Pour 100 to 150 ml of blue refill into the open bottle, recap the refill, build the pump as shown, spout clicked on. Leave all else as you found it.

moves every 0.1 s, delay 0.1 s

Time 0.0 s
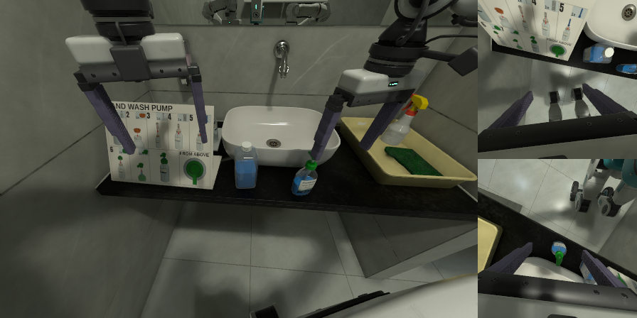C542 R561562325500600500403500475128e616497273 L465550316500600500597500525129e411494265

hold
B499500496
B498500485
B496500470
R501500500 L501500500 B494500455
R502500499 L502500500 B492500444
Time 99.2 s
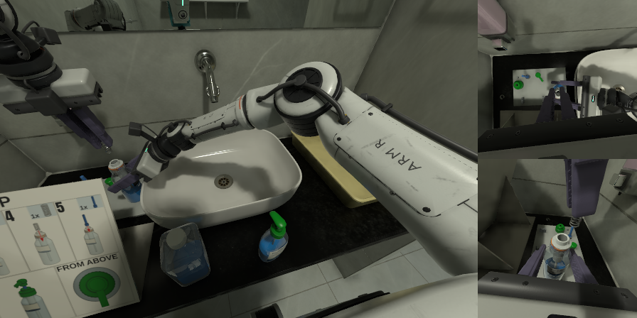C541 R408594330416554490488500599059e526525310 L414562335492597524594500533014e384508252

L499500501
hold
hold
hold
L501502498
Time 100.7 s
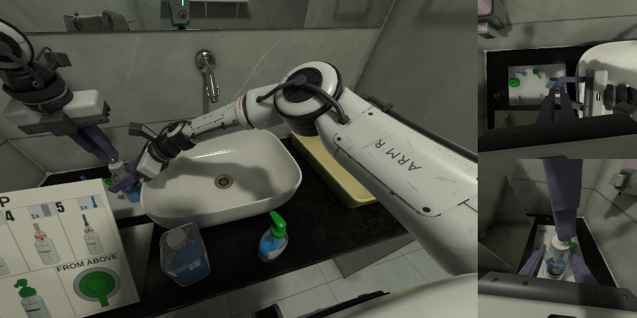C542 R408594330416554490488500599059e526525310 L415571332492597524594500533014e382512251

L499506500
Le501497499
hold
hold
hold
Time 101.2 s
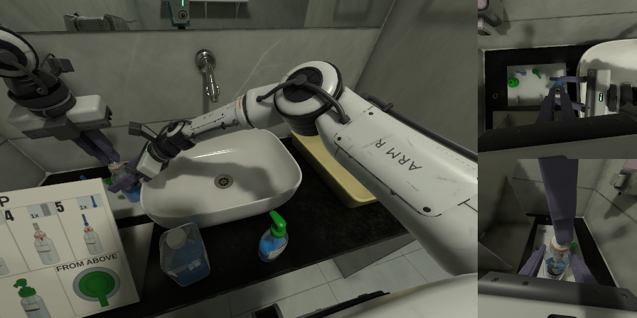C541 R408594330416553490488500599059e526525310 L415573331492597524594500534014e382512251

L500500500500500501515
hold
L500500500500500500500
hold
hold
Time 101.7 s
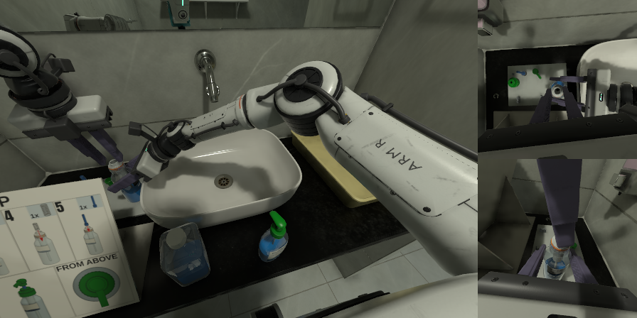C541 R408594330416554490488500599059e526525310 L415573331491597524594500534029e382511251

hold
L500500501
L498496501
L495493501500499500500
L483491503500495500500
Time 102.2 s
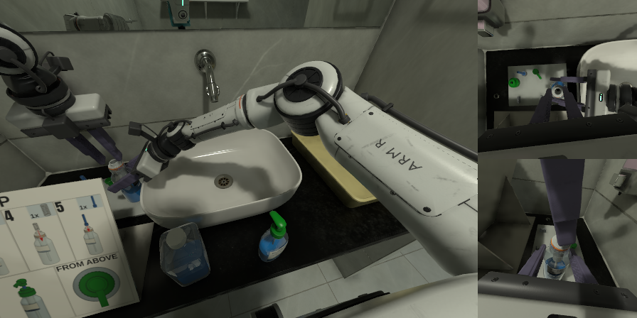C542 R408594330416554490488500599059e526525310 L414572332491597524594500534029e382511251

L469491506500491500500
L456499508500487500500
L447510509500484500500
L445519509500483500500
L447525509500483500500
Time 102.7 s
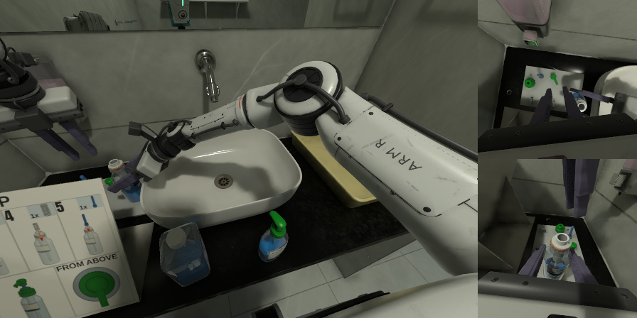C541 R408594330416554490488500599059e526525310 L396571335487597522586500551029e380513249

L453530508500486501500
L462532507501489501500e499511505
L476527505501494501500
L488520502501497501500
L495511501
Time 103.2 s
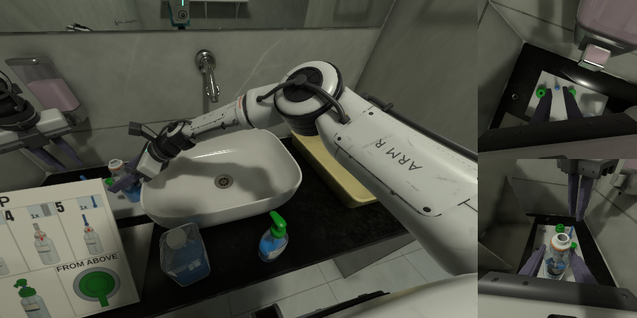C542 R408594330416554490488500599059e526525310 L373588339482597518572500570029e379520252

L498503501500500500500
hold
L501500500
L501501500
L501504500
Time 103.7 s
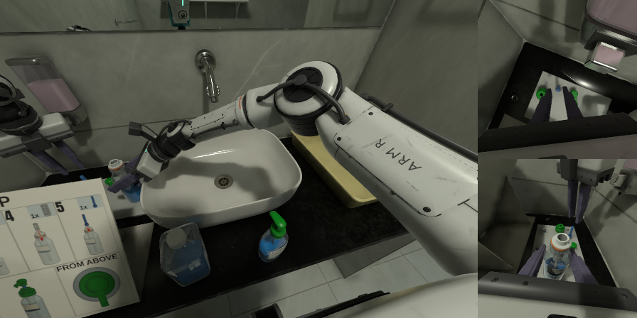C541 R408594330416554490488500599059e526525310 L372589339482597518571500570029e379521252

L501509500
L501515500
L500519500
L500519500
L500517500
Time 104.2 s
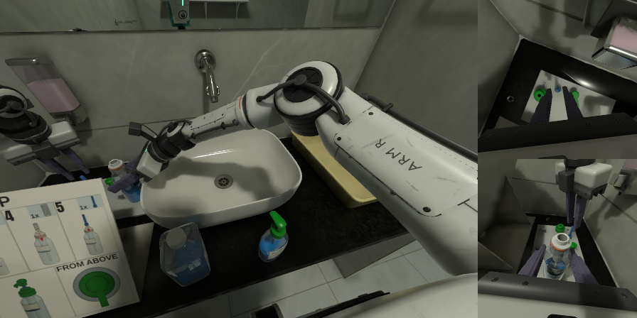C542 R408594330416554490488500599059e526525310 L372596339482597518571500570029e379524252

L500511501
L500506500
hold
hold
hold
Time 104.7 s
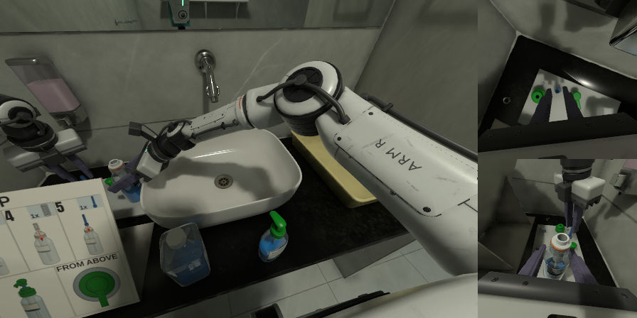C541 R408594330416554490488500599059e526525310 L372601339482597518571500570029e378526253

L500500501500500500472
hold
hold
hold
hold
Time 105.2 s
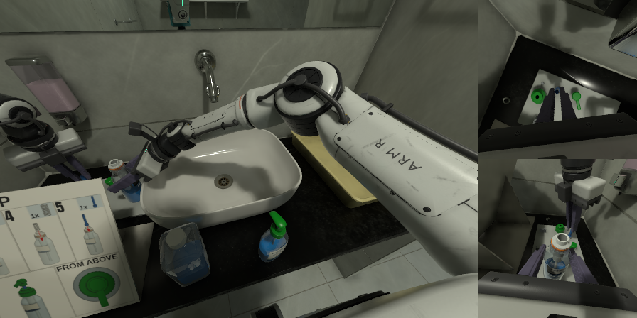C541 R408594330416554490488500599059e526525310 L372601339482597518571500570009e378526253

hold
L500498500
L500494500
L501484500500501500500
L503471500500502500500
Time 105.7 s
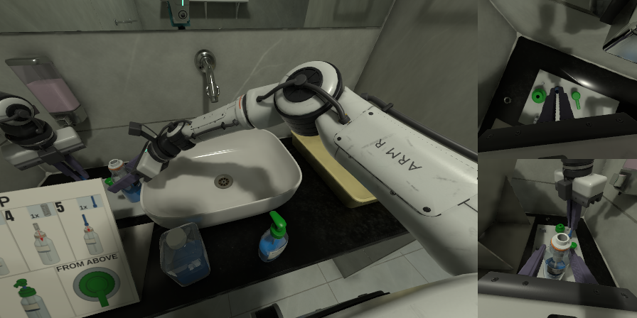C542 R408594330416554490488500599059e526525310 L372599339482597518571500570009e378525253

L509459499500504500500
L518452498500508500500
L527450498500511500500
L534452497499512500500e508476499
L540456496499513500500
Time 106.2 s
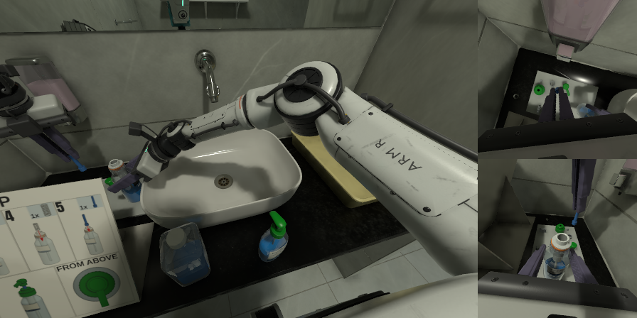C541 R408594330416554490488500599059e526525310 L382574338485596522581500559009e379517250

L545462495499513500500
L548470495499513500500
L549480495500512499500
L543489496500510499500
L531496497500507500500
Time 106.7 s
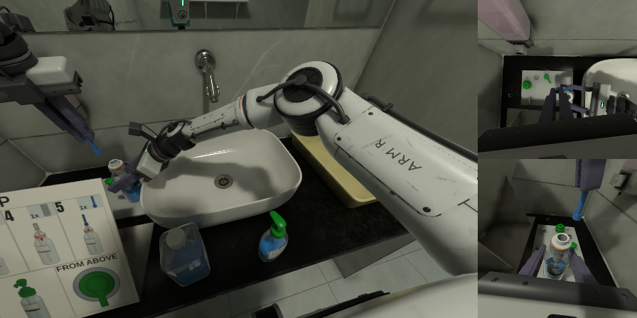C542 R408594330416554490488500599059e526525310 L407557335490596524592500539009e384507251

L518500498500505500500
L507501499
hold
hold
L500502498
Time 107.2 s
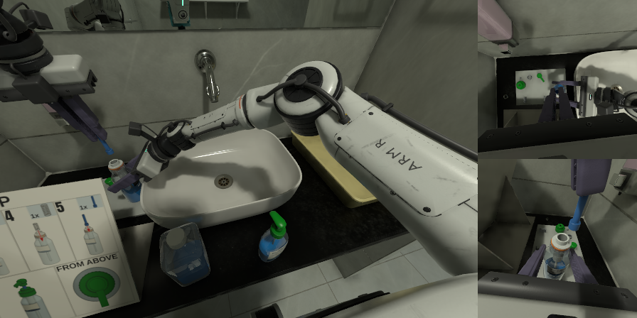C541 R408594330416554490488500599059e526525310 L414557334491596525594500533009e386506252

L501504496499499499500
L502507494
L502509494500500500500
L501510496
L501510498
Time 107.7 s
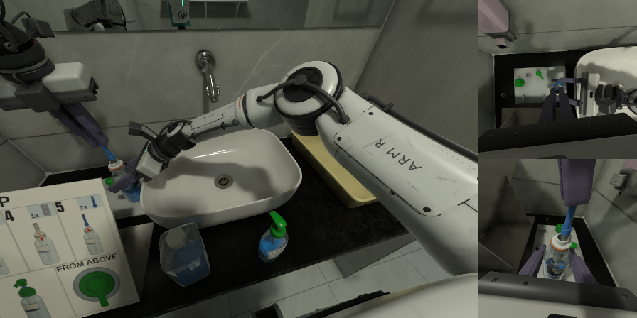C541 R408594330416554490488500599059e526525310 L415560332491597525594500533009e384507251

L501510499
L500510500e499500499
L500510500
L500510500
L499511500
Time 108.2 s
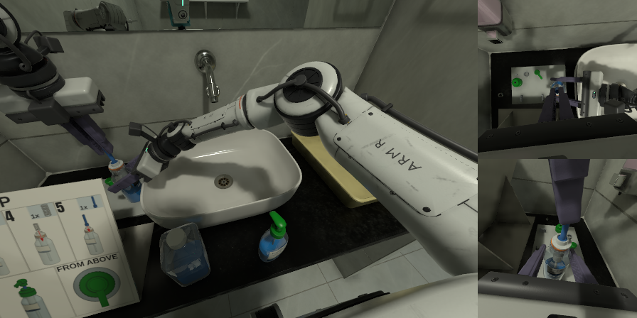C541 R408594330416554490488500599059e526525310 L415566331491597524594500533009e383509251

L500510501
L501508500
L500506500
hold
hold
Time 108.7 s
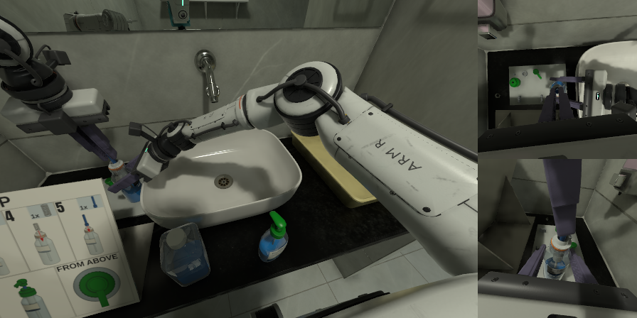C541 R408594330416554490488500599059e526525310 L415570331491597524594500533009e382511251

hold
L500500500500500500540
L500500500500500500540
L500500500500500500540
L500500500500500500540
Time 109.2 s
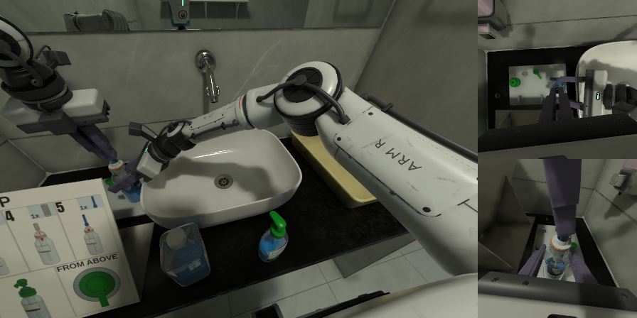C542 R408594330416554490488500599059e526525310 L415570331491597524594500533009e382511251

L500500500500500500540
L500500500500500500531
hold
hold
hold
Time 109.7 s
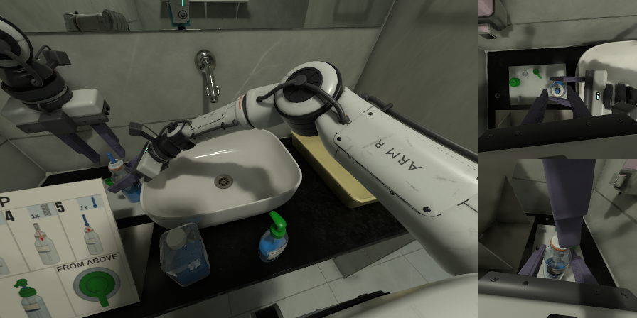C542 R408594330416554490488500599059e526525310 L415570331491597524594500533049e382511251

hold
hold
hold
L500497501
L500493501
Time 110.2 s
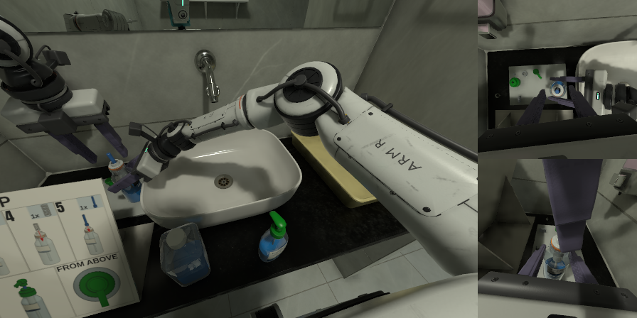C542 R408594330416554490488500599059e526525310 L415570331491597524594500534061e382511251

L497488500499498500500
L490483498499493499500
L478485497498484499500
L463494496496473498500
L455506496494465496500
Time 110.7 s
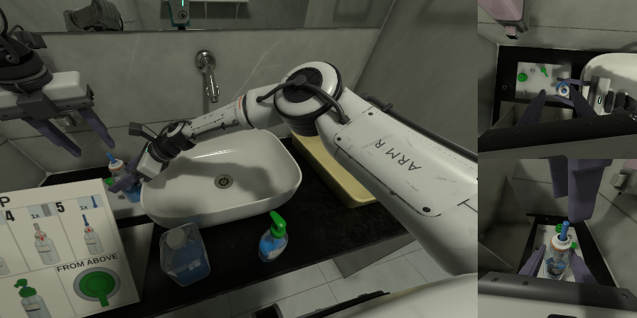C541 R408594330416554490488500599059e526525310 L408563331489597520587500550061e383508250

L452519495494460495500e499506502
L453530494495458495500
L455536495497458494500
L457539495498458494500
L458540496499459494500
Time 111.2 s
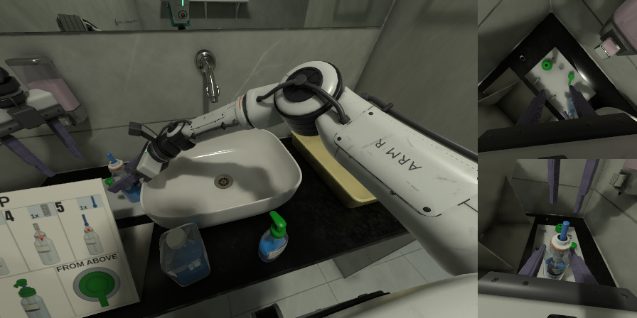C542 R408594330416554490488500599059e526525310 L382577328492600502526500596061e381514252

L461540497500465494500
L466540498501474496500
L474534499501484498500
L483524500501493499500
L492514500501498500500
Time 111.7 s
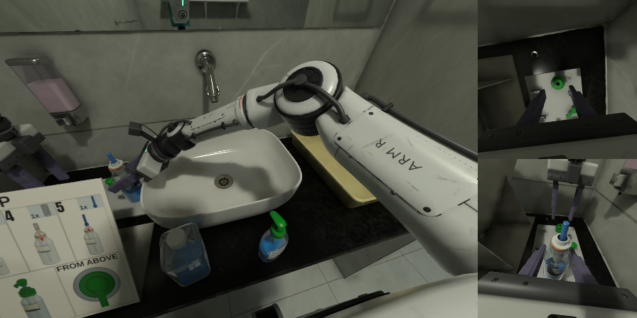C542 R408594330416554490488500599059e526525309 L364597327501600499476501597061e379525253

L497506500
hold
hold
hold
L501503500
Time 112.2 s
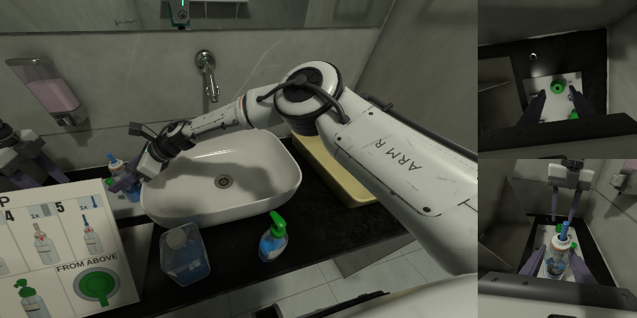C542 R408594330416554490488500599059e526525310 L363600327500600500475500597061e379527253

L501508501
L500515501
L500519501
L500519500
L500516500
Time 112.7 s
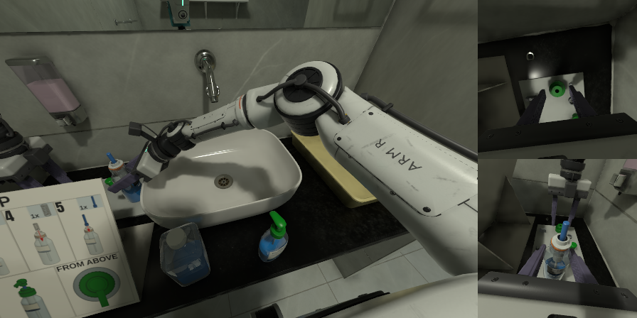C542 R408594330416554490488500599059e526525310 L363606327500600500475500597061e379530254

L500511500
L500506500
Le501496501
L500501500
hold
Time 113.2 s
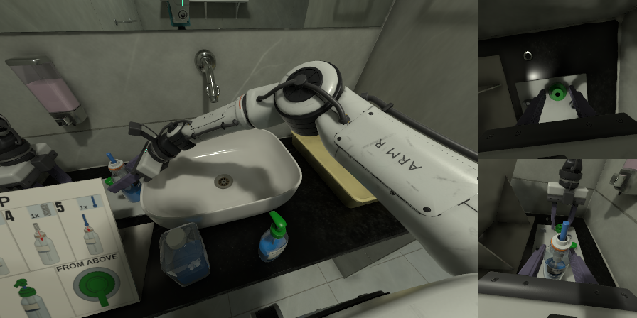C541 R408594330416554490488500599059e526525310 L363611327500600500475500597061e379531254

hold
L500500500500500500460
L500500500500500500460
L500500500500500500460
L500500500500500500460
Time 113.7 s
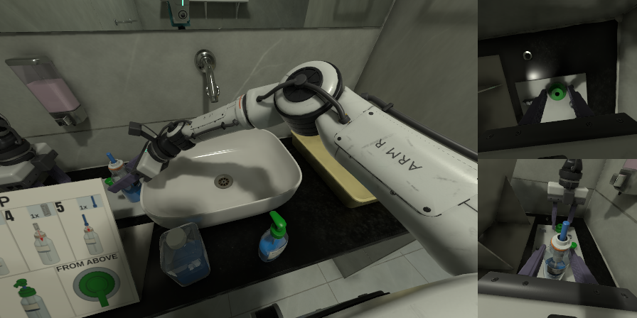C542 R408594330416554490488500599059e526525310 L363611327500600500475500597046e379531254

L500500500500500500490
L500500500500500500490
L500500500500500500490
L500497500
L500491500
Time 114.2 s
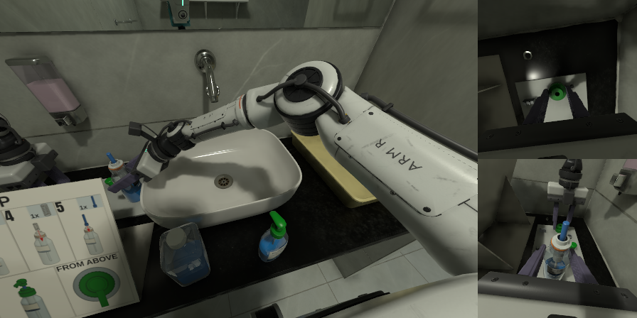C542 R408594330416554490488500599059e526525310 L363611327500600500475500597045e379531254

L502479498
L506467497
L514457495499500500500
L522453494499499500500
L528454495499496500500
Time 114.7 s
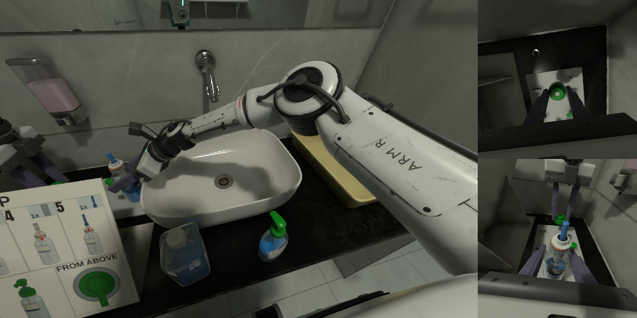C541 R408594330416554490488500599059e526525310 L366597326500600500475500597045e378524251

L531459496499491500500
L528468499499479500500
L524477501500467499500
L520484502500458499500e506488502
L518487503500453500500e507488503
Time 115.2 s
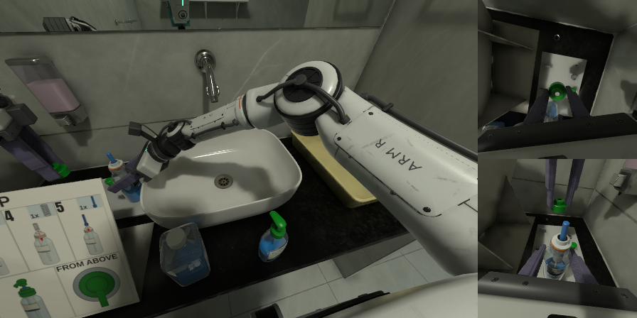C542 R408594330416554490488500599059e526525310 L382576324500600500439500579045e379515249

L517488503500450500500e507488503
L517489503500450500500e508488503
L516489503500450500500
L517488503500450500500
L517488503500449500500
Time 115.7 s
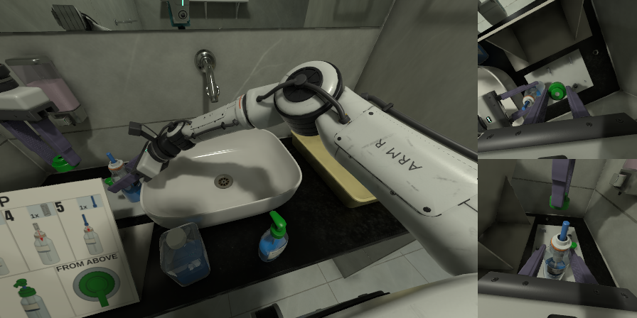C542 R408594330416554490488500599059e526525310 L392569325500600500400500497045e383508251

L517488503500449500500
L517489503500450500500e511486503
L517490504500450500500
L518492505500450500500
L518495505500449500500
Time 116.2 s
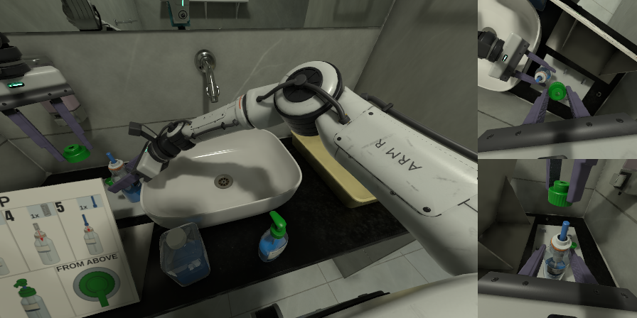C541 R408594330416554490488500599059e526525310 L402563327500600500446499416045e389502253

L519498506500449500500
L519499506500450500500
L518500506500453500500
L517500506500457500500e509497506
L513500504500467500500
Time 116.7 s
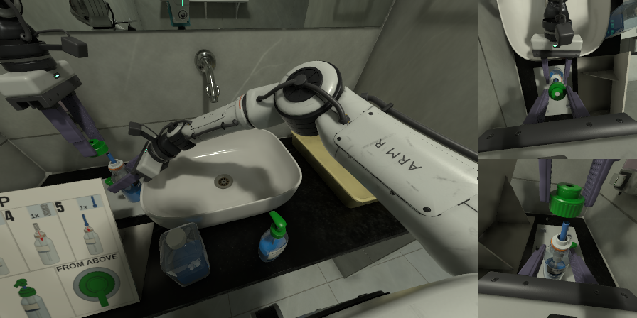C541 R408594330416554490488500599059e526525310 L412562330500600500535500406045e396497257

L508500502500479500500
L504500501500490500500
hold
hold
L499502501
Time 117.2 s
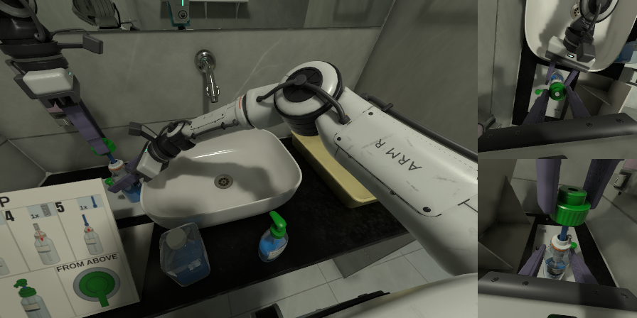C542 R408594330416554490488500599059e526525310 L415562331500600500560500420045e398496258

L499504501
L500507501500499500500
L500510500
L500513500
L500515500
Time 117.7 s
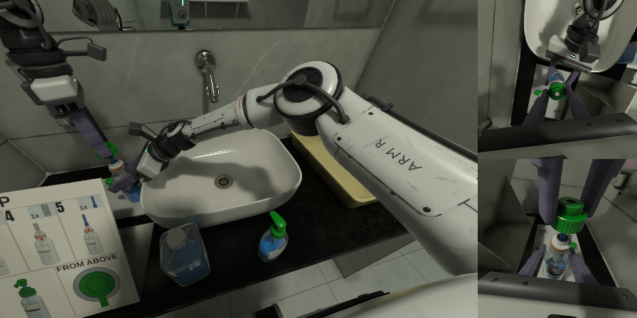C542 R408594330416554490488500599059e526525310 L415565331500600500560500420045e398497259

L500517500
L500518500
L500516501
L500513500
L500509500
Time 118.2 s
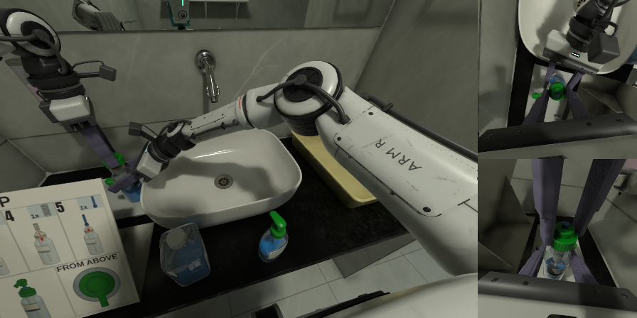C542 R408594330416554490488500599059e526525310 L415574331500600499560500420045e396500259

L500505500
L500503500
hold
hold
L500502500500504499500
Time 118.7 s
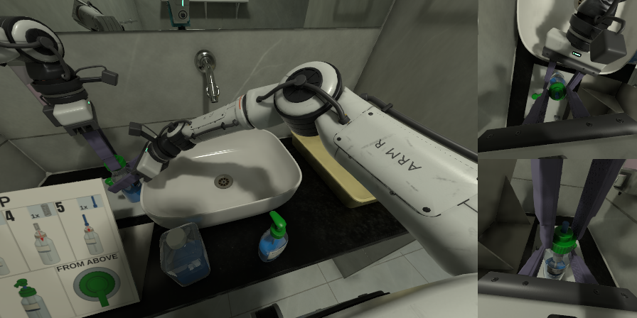C541 R408594330416554490488500599059e526525310 L415576331499600500560500420045e395501260

L500502500500511499500
L500502501501522499500
L501501501501535500500
L501501500500543500500
L501501500500545500500
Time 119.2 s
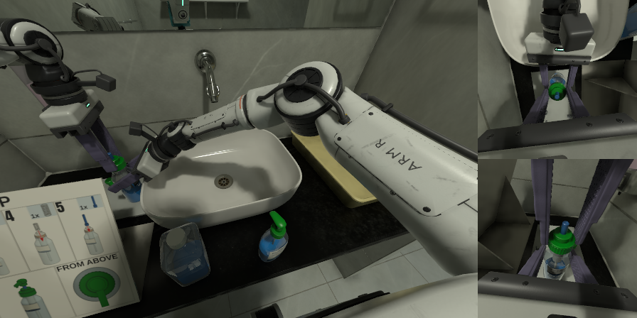C541 R408594330416553490488500599059e526525310 L415576331500600500522500402045e394503259

L501502501500546500500
L501502501500546500500
L501503500500546500500
L501503500500546499500
L501503500500546499500
